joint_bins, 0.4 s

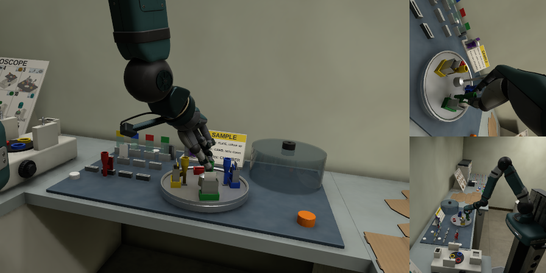R joints 46 33 135 -39 -37, 396 -355 102, -3 -49 -87, 95 -28 13, 5, tips 16 32 125, 16 59 126, 6 44 69. Torso joints 728. Base. Camera -186 -270 313, 96 -12 -26, -10 -99 7

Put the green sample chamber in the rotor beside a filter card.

128 130 128 127 128 0 128 128 128 128 128 128 128 128 128 128 128 128 128
